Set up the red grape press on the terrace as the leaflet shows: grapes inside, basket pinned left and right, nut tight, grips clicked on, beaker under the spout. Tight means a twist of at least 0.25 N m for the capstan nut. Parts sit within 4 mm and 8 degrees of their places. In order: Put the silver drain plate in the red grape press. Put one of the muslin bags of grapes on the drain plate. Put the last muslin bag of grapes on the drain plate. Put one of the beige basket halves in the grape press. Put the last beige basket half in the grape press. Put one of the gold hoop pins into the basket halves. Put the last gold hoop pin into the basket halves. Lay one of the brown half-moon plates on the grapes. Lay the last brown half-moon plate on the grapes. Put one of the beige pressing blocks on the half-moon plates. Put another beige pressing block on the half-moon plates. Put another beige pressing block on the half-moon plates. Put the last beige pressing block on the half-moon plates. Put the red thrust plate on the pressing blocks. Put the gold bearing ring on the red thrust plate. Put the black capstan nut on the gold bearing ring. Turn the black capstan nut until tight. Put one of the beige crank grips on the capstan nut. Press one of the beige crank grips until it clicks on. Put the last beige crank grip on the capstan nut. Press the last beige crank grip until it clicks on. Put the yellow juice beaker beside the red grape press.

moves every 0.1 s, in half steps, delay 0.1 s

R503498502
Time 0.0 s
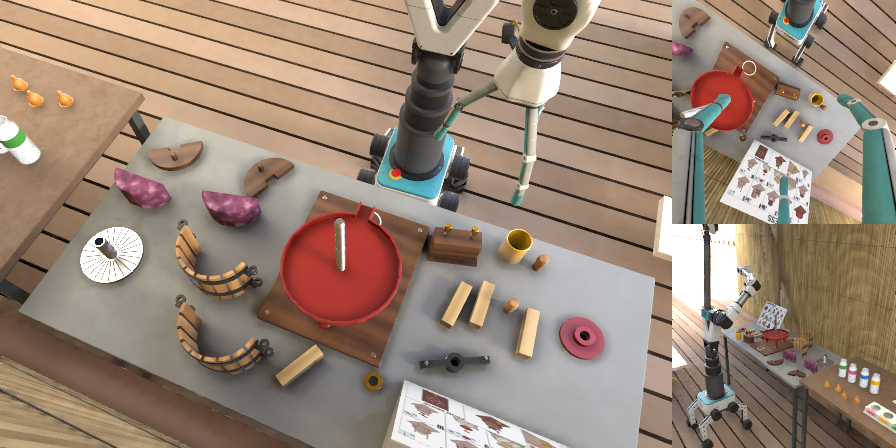C562 R567665371500600500594500466175t500404700i583548700m417548700e505609436

R503492502e495520485
R504476505e489540468
R504458505499500502500e490548459
R502440504e500542461
R503432502e515528467
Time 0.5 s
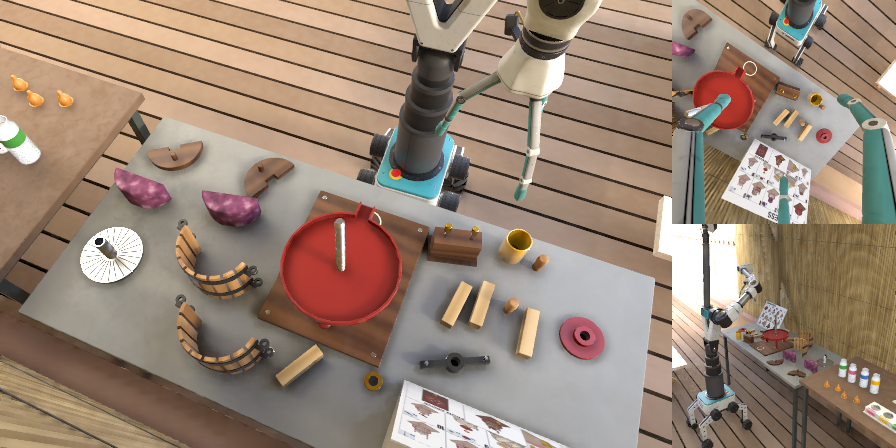C562 R567660371500600500594500466175t500404700i583548700m417548700e503613433

R503432502500500500500e523516474
R503440499e523498486
R501452498e516484493
R501470498e508478498
hold
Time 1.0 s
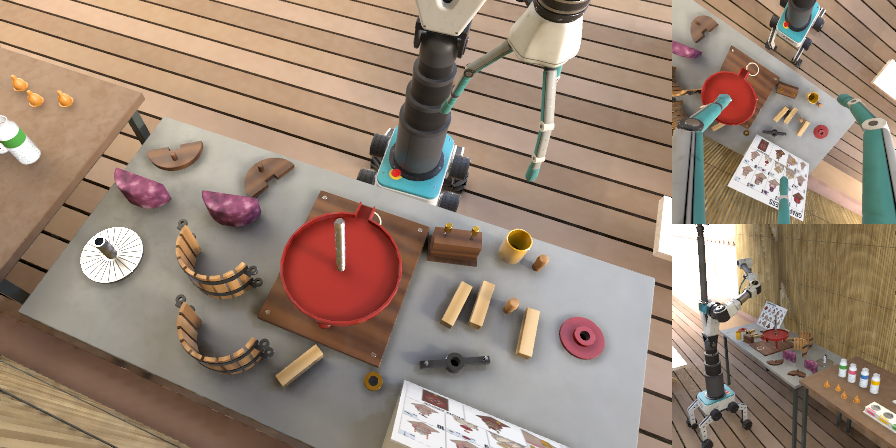C562 R567647371500600500594500466175t500404700i583548700m417548700e506615428

hold
hold
hold
R503498502
hold
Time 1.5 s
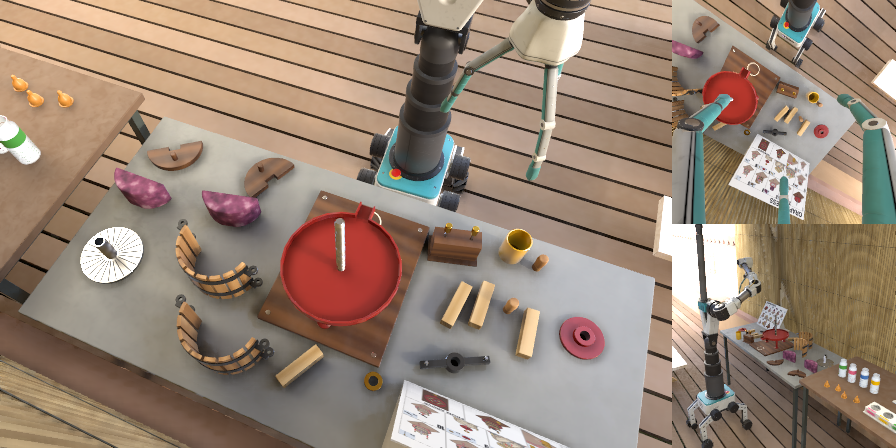C562 R567647370500600500594500466175t500404700i583548700m417548700e506613428

hold
R503498499500502500500
R500498496497504501500
R500498488493506500500
R496498479487510499500e486494503
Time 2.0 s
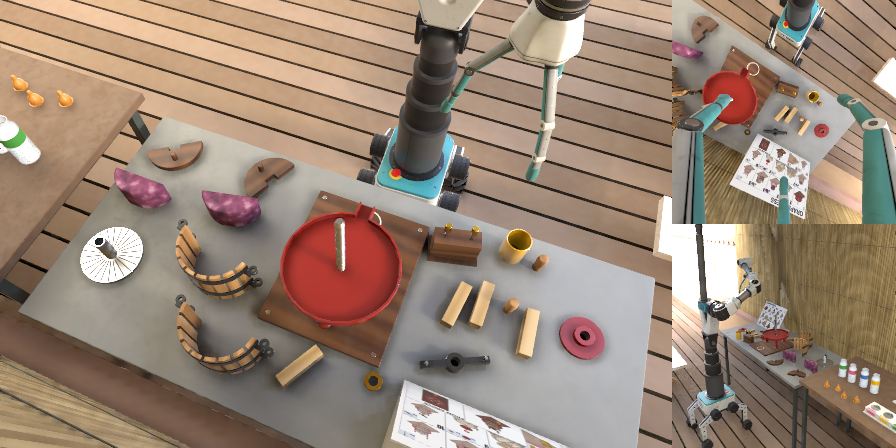C562 R566647370500600499594500465175t500404700i583548700m417548700e506613428

R493498470481512500500e481488508
R489498461475516499500e473486510
R487498452471518499500e470488510
R481496442467520497500e464486513
R477494437463520496500e460484516
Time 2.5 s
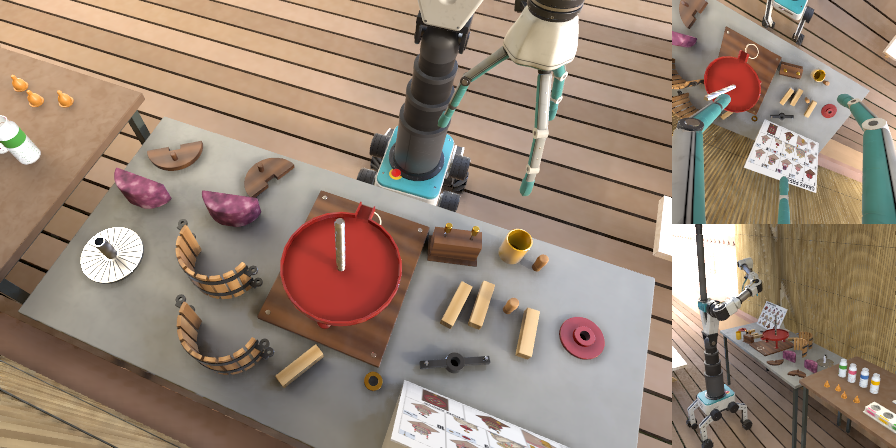C562 R564647361500599483589493456175t500404700i583548700m417548700e502611430

R473490432459520494500e456480518
R471488429456518495500e451480524
R465484426453516493500e447478526
R463484429451514492500e440482529
R463482433451510489500e434480535
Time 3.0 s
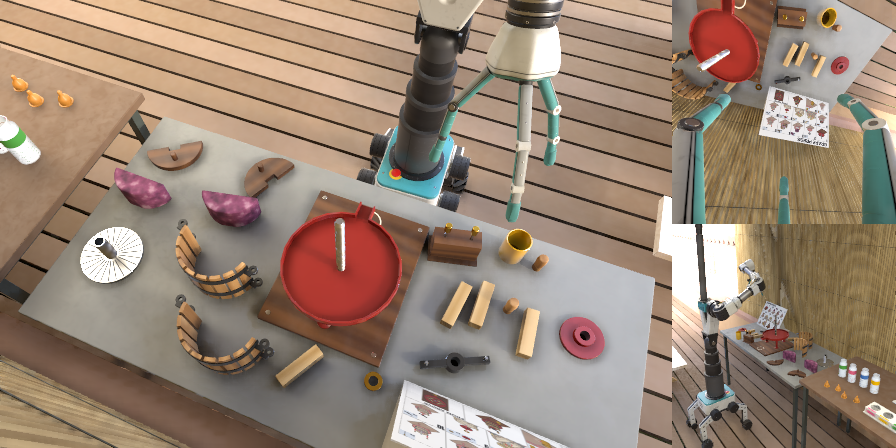C562 R557644343499589455582475449175t500404700i583548700m417548700e493606434

R463484441452506487500e430478542
R467484450454500484500e427478547
R472486462456494483500e430476551
R477486477459486480500e425480555
R485486493464480478500e424482560
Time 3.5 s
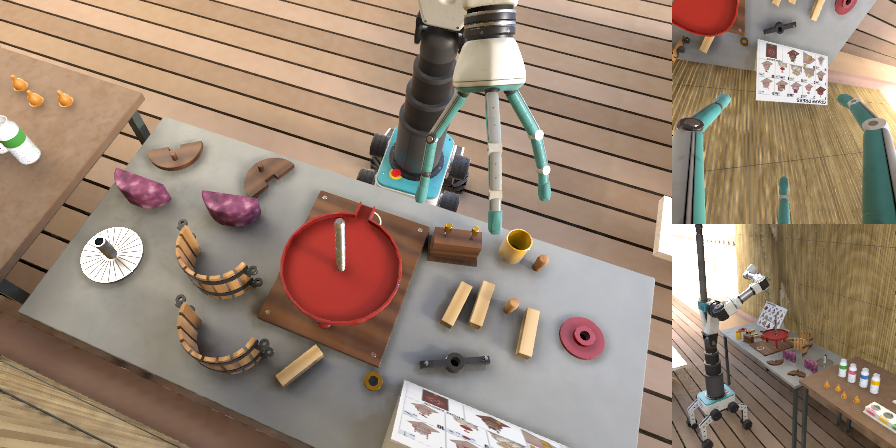C562 R550640330506569428577451460175t500404700i583548700m417548700e479601443

R496482514469472474500e424484564
R507474530471466471500e428484569
R520458545472460469500e429486572
R532438559472454469500e434490570
R542414570472448469500e439496566
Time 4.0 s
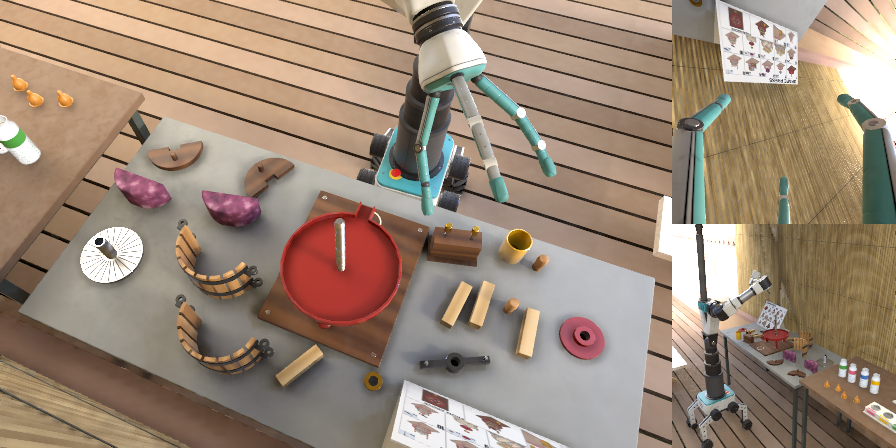C562 R551634332531549418572432486175t500404700i583548700m417548700e464597457

R549394581469444470500e443506559
R550378591467438473500e447514552
R545378600466436479500e451522543
R535388608468434488500e455530531
R519418607472438497500e459538522
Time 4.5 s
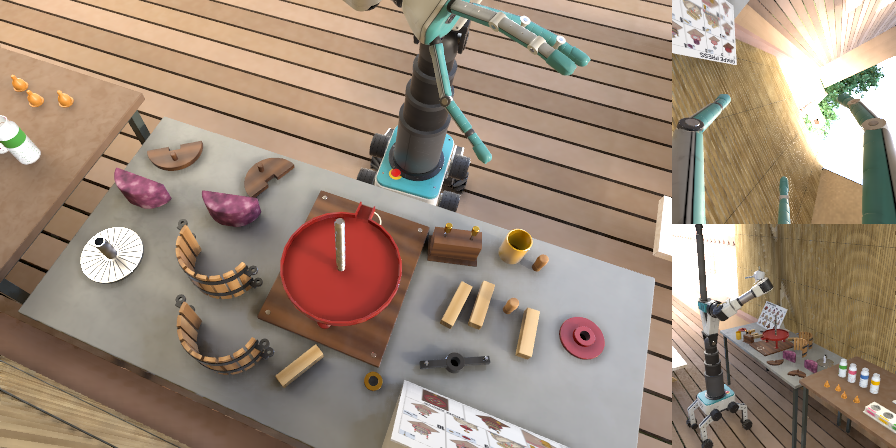C562 R563608352572519433551420533175t500404700i583548700m417548700e453597469

R502458602478442510500e462542517
R482496592485450521500e465544512
R463530581493456531500e469544509
R444562566500466539500e469546509
R422590551507474546500e473540510
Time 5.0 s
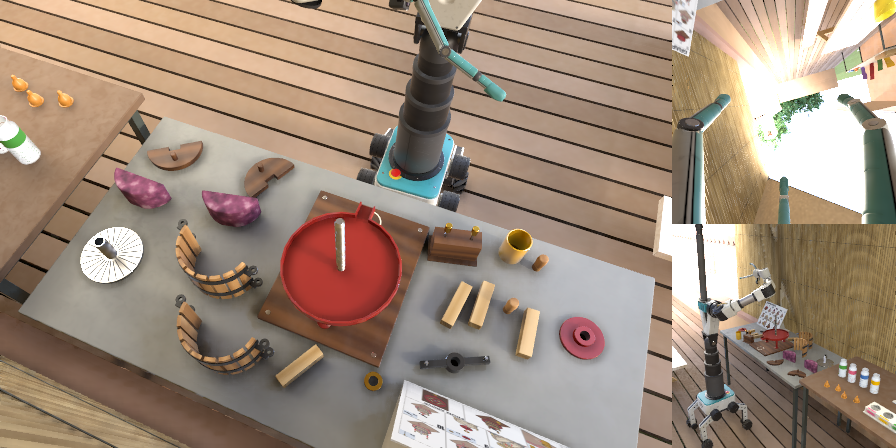C562 R562604374590521462541431560175t500404700i583548700m417548700e445604474

R403606537513484552500e475538511
R384618526518492555500e477536512
R366626517523502558500e477538512
R350626512528510559500e478534513
R338620510530518558500e481530512
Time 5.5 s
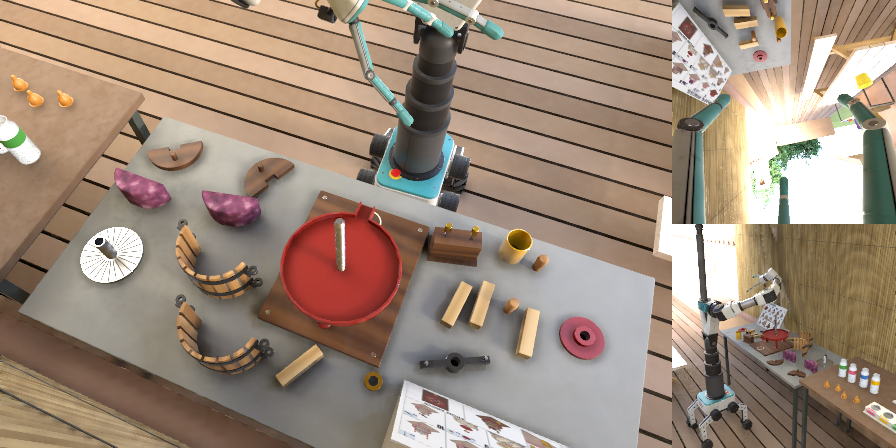C562 R538630382578556473560443556175t500404700i583548700m417548700e439612477

R331614510533524557500e483528513
R325604511532530555500e486524512
R326592517534534553500e487520513
R331578522533536550500e488520512
R336566527531538545500e488520512
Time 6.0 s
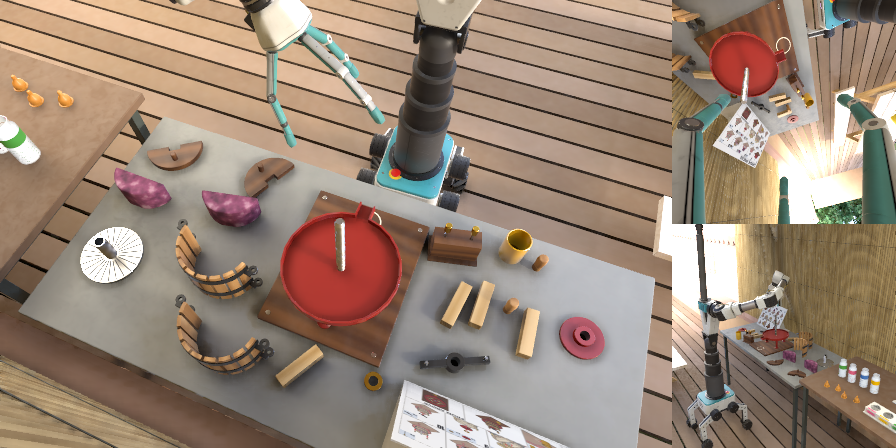C562 R499656385545586478587462530175t500404700i583548700m417548700e435618480

R348556532529538541500e489520510
R360546535527538537500e491514511
R375536537526536534500e492514509
R391528537524532531500e494512506
R407520535520528526500e494512506
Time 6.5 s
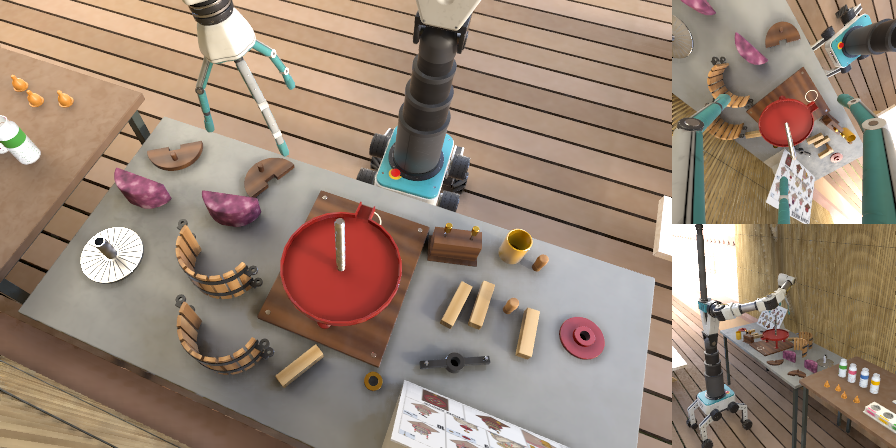C562 R465668393516598490599484498175t500404700i583548700m417548700e433622483

R422514532515524521500e494512506
R439510528513522517500e495512504
R455506524511516513500
R472504516508512510500
hold
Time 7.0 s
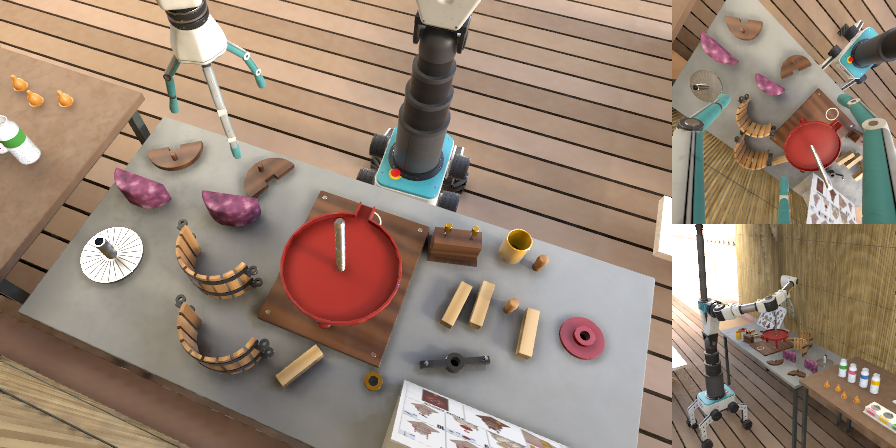C562 R449672399502600499598498481175t500404700i583548700m417548700e432624484

R497498505
hold
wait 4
R506494501
R508494502
hold
